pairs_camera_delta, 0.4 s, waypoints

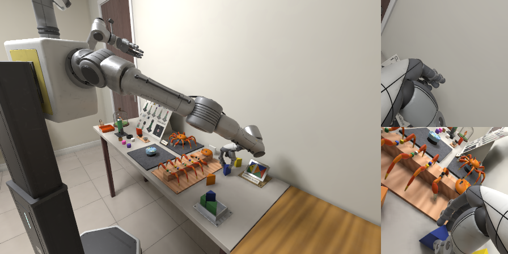R 194 204 961, -1 94 35, -67 -26 69, 23, tips 15 30 134, 26 69 135, 6 70 135, -11 43 71. L -322 -487 1123, 95 30 7, 7 4 -100, 104, tips 9 10 133, 25 -112 135, 6 -113 135, -11 -113 131. Base. Camera 570, 2 -94 -35

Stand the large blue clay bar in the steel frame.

R: position x=+0 y=+0 z=+0 grip=-6 thumb thumb_x=+0 thumb_y=+4 thumb_z=-1 index index_x=-1 index_y=-3 index_z=-1 middle middle_x=+0 middle_y=-3 middle_z=-1 ring ring_x=+0 ring_y=+0 ring_z=-1 | L: position x=+0 y=+0 z=+0 thumb thumb_x=+0 thumb_y=+0 thumb_z=+0 | base forward=+0 left=+0 turn_left=+0.0
